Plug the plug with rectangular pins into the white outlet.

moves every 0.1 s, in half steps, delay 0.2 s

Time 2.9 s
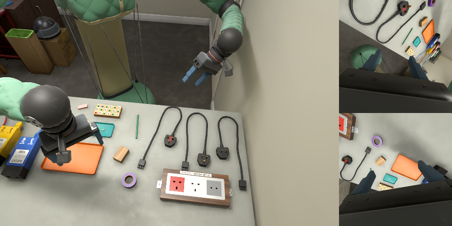C555 R440643314500600500417500444110e322598362 L525656399442579479429438467070e583645530

R524506520500510500494
R552518537500522500487
R569526545500528500500 L500498502
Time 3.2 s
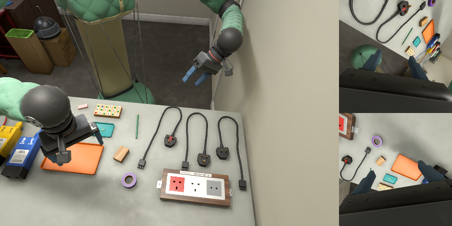C555 R440643314500600500417500444110e322598362 L525656399442579479429438467070e583645530

R578530550498532500494
R580532554498532500500
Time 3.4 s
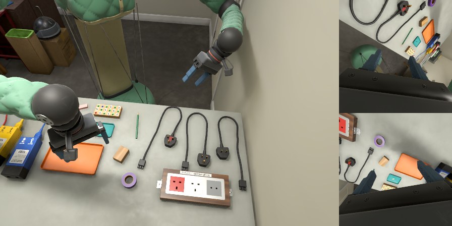C555 R445645318500600500413500451097e326600361 L525656399442579479429439467070e583645530

R578532556500532500494
R578532556500532500500
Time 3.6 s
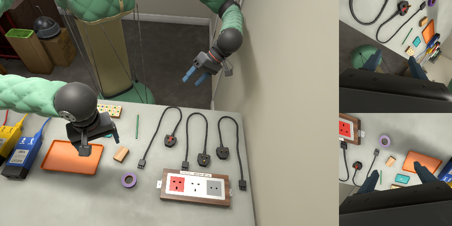C555 R454649323500600500407500462091e332603360 L525656399442579479429438467070e583645530

R580530554500532500493
R578530552500532500500
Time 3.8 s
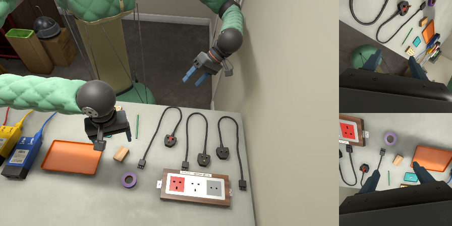C555 R462653329500600500403500474085e339606359 L525656399442579479429438467070e583645530

R580532556500534500494
R580534554500534498500
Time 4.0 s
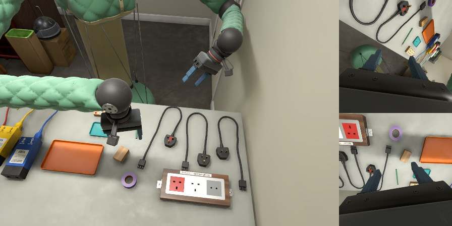C555 R471657334499600500401499486078e347610358 L525656399442579479429438467070e583645530

R576532550500532498500
R576536552500532500500
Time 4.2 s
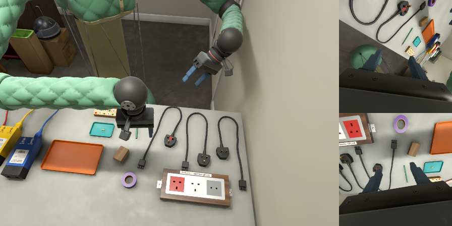C555 R480661340499600500400499499072e355613358 L525656399442579479429438467070e583645530

R571538549498530500500
R561544542498526500500
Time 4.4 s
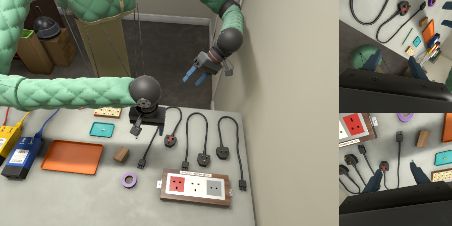C555 R489665346500600500401500512072e363617358 L525656399442579479429438467070e583645530

R548544533500520498497
R533538523500514498500
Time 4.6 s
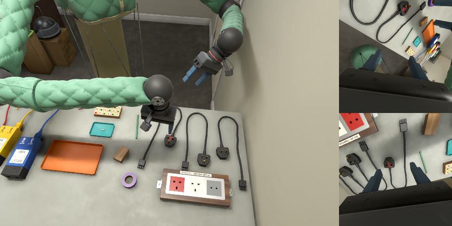C555 R497669351499600500403499523072e371620359 L525656399442579479429438467070e583645530

R520530518500510498500
R509516509
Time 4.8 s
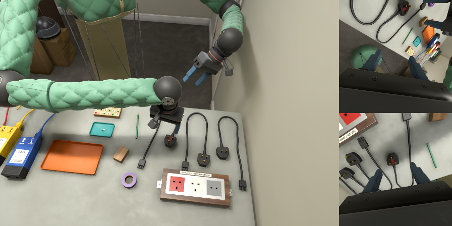C555 R503675355499600500405499532072e376624361 L525656399442579479429438467070e583645530

hold
R498496500500500500500
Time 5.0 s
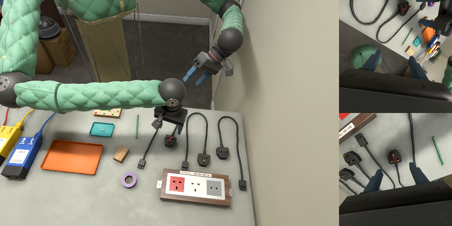C555 R506679357500600500406500535069e379626362 L526656399442579479429438467070e583645530

hold
hold
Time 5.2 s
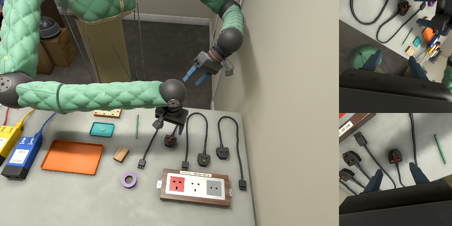C555 R506679357500600500407500536069e379626362 L525656399442579479429438467070e583645530

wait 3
R494494501
hold
hold
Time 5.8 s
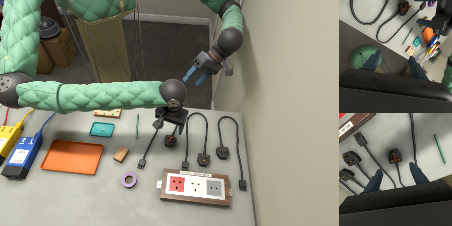C555 R506679357500600500407500536069e379626362 L525656399442579479429438467070e583645530

hold
R500524500500500500489
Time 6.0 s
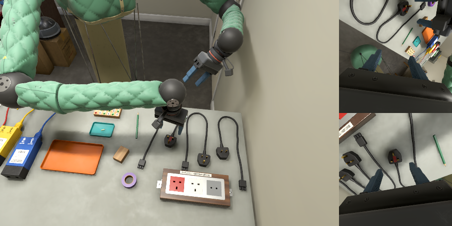C555 R506679357500600500407500536069e379626362 L525656399442579479429438467070e583645530

R500552500500500500479
R500564502
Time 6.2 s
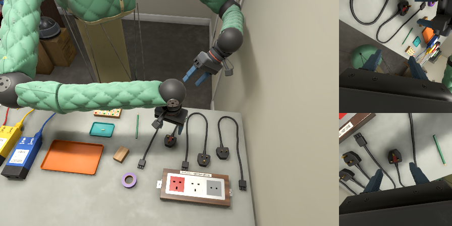C555 R506679357500600500407500536069e379626362 L525656399442579479429438467070e583645530

R498562502
R498550500
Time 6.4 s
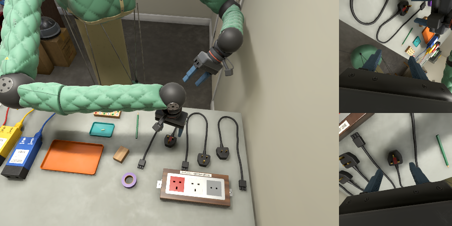C555 R506684357500600500407500536066e379628363 L525656399442579479429438467070e583645530

R498532500
R496514502
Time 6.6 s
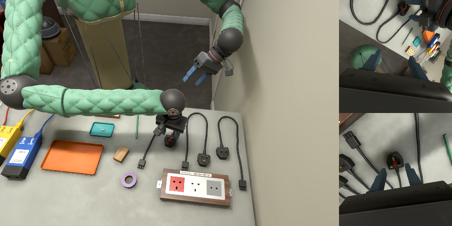C555 R506692357499600500407499536048e380631364 L525656399442579479429438467070e583645530

hold
R498498500
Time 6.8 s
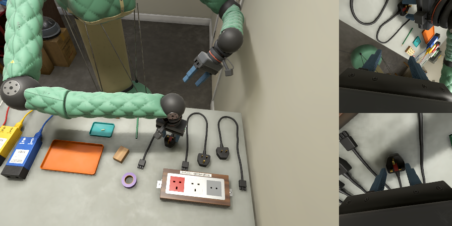C555 R506696357500600500407499536048e380633365 L525656399442579479429438467070e583645530

R498498500
hold
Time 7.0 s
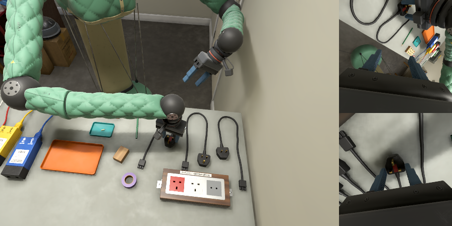C555 R506697357500600500407500536048e380633365 L525656399442579479429438467070e583645530

hold
R498496500498500500460
R498496500498500500460
R498496502500500498460
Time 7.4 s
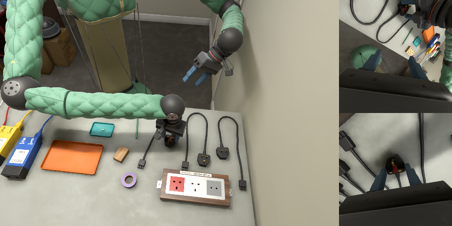C555 R506697357500600500407500536048e380633365 L525656399442579479429438467070e583645530

R498498502500500498464
R496498500500500500500
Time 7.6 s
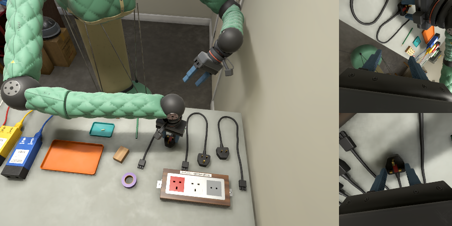C555 R506697357500600499407500536036e380633365 L525656399442579479429438467070e583645530

hold
R498480500500500496500 L498498496500500502500
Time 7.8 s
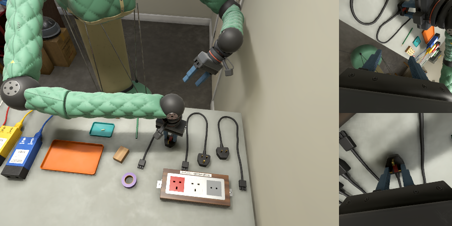C555 R506697357500600499407500536028e379633365 L525656399442579479429438467070e583645530

R498448500499500488500 L495498488496500504500
R498428500496498478500 L494500479495500509500
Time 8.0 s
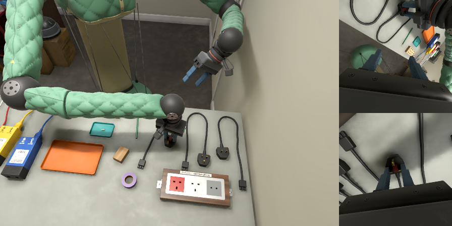C555 R506696357500600500407500536028e380633365 L525656399442578479429438467070e583645530

R500430498495496470500 L493500473493498511500
R502448496494496466500 L493500469491498511500
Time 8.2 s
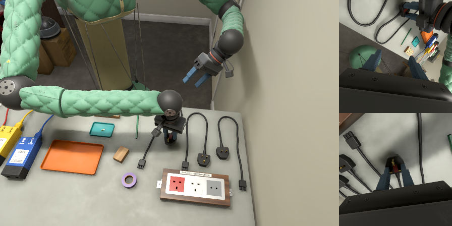C555 R506690356506600498407506536028e377632364 L525656397440577478430436468070e582645529

R504464496492496463500e451520509 L492500467489500511500
R504480496492494463500e451528515 L494502464489500513500
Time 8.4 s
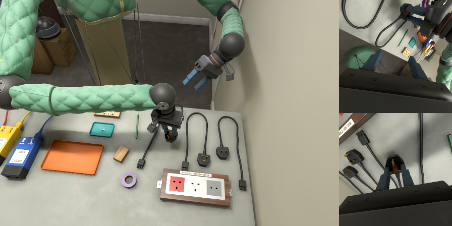C555 R506683356518598496408518534028e371630363 L525656394437573476433432469070e581647528

R503484494492494463500 L494502464491498513500
R503484494492496465500 L494500464491498513500
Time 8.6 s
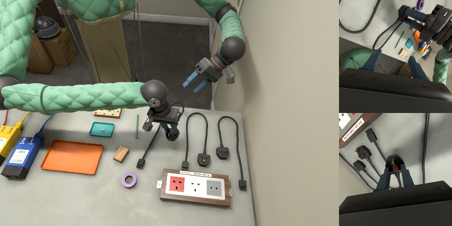C555 R507680356532595493411532531028e365631364 L524657390433569473437428472070e579650527

R502486496492496465500 L494500464489500513500
R502484496492496463500 L492500467489500513500
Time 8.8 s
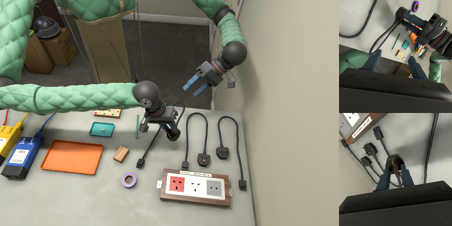C555 R508679355544589492415545528028e358634365 L524657386430565470441424474070e576652525

R504484496492496463500 L494500466489498513500
R504482496492494463500 L496500466489498513500
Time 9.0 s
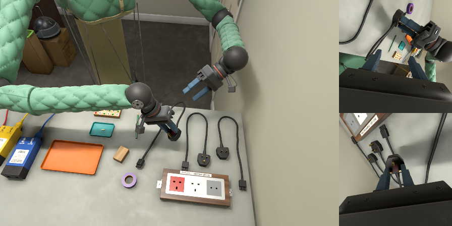C555 R508677354556582490422557526028e352636367 L523658381426560468445420477070e574654522

R502484496492494465500 L494502466489498513500
R501484494492496465500 L494502466491498513500
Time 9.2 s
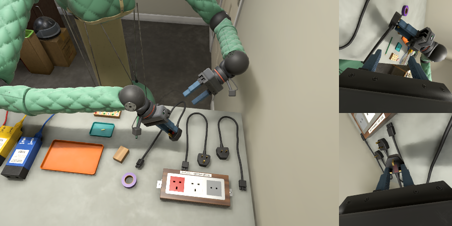C555 R508676353567573489430568522028e347639370 L523658377424555465449416480070e572657520

R502482498492496465500 L496500466491498513500
R502480498492496463500 L496500464489500513500
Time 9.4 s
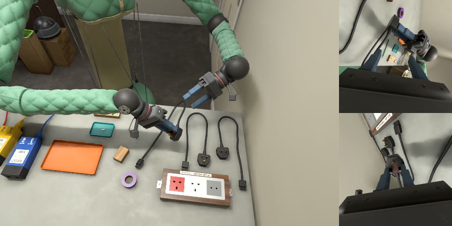C555 R508674352576563488439577519028e342641372 L522658374421549463454413483070e569659518

R500482498492496463500 L496500466489500513500
R500482498492496463500 L497500468489498513500
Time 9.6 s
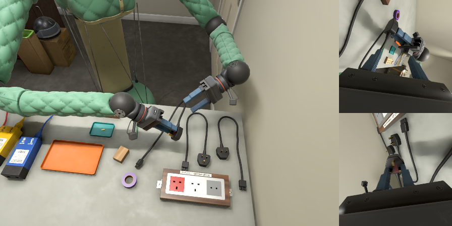C555 R509672352585552488450585515028e338644375 L522659369419544461458410486070e566661515

R500482500492496465500 L497500470491498513500
R500480500492494465500 L495500470491498513500
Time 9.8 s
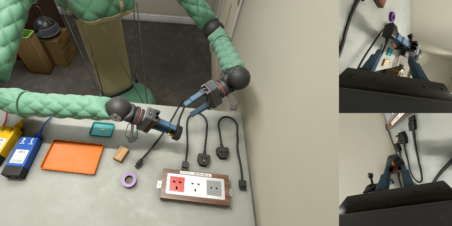C555 R509671351591539488462592512028e334647377 L521659365417538460463408490070e563663512

R500478498492494463500 L499498472491498511500
R500480498492496463500 L497500474491500509500
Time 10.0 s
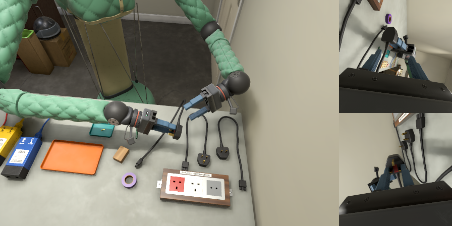C555 R509669351596526489475596509028e332649379 L521659362415533458468406492070e560665510

R498482500492496465500 L498498478493500509500
R498480502492496467500 L498498482495498509500
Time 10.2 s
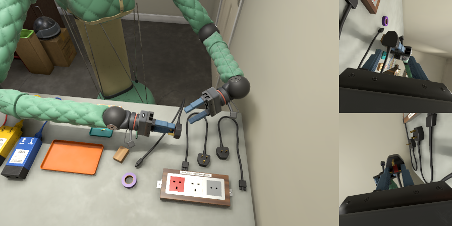C555 R509667350599512490489599505028e331647378 L521660358414528457471404495070e557667507

R498480502495496470500 L500498484495498507500
R498484502495496474500 L499498488495500507500
